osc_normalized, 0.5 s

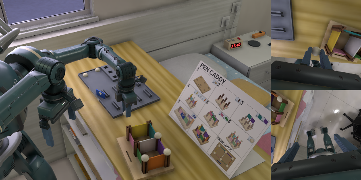R 352 -27 332, 0 0 -100, 0 -100 0, 110. L 407 334 124, 0 0 -100, 71 -71 0, 25. Base. Camera 799 -563 980, -29 74 -60, 93 37 1

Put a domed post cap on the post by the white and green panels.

[0.000, 0.000, 0.000, 0.000, 0.000, 0.000, -1.00, 0.463, -0.556, 0.087, -0.006, 0.013, -0.059, 1.00, 0.000, 0.000, 0.000]
